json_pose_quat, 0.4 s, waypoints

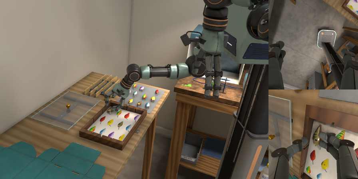R 559 -219 38, 46 -10 -88, -86 18 -47, 25, tips 0 -21 145, 12 20 146, -12 21 147. L 314 327 460, 0 0 -100, 0 -100 0, 126, tips 0 75 145, 12 -74 147, -12 -74 147. Base. Camera 587 967 763, -11 -88 -46, -99 9 7
{"right": {"position": [0.559, -0.219, 0.038], "rotation": [0.153, -0.610, 0.754, -0.189], "gripper": 0.025, "thumb": [0.000, -0.021, 0.145], "index": [0.012, 0.020, 0.146], "middle": [-0.012, 0.021, 0.147]}, "left": {"position": [0.314, 0.327, 0.460], "rotation": [0.000, 1.000, 0.000, -0.001], "gripper": 0.126, "thumb": [0.000, 0.075, 0.145], "index": [0.012, -0.074, 0.147], "middle": [-0.012, -0.074, 0.147]}, "base": [0.000, 0.000, 0.000]}

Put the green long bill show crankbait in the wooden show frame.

{"right": {"position": [0.556, -0.217, 0.045], "rotation": [0.141, -0.613, 0.759, -0.170]}}
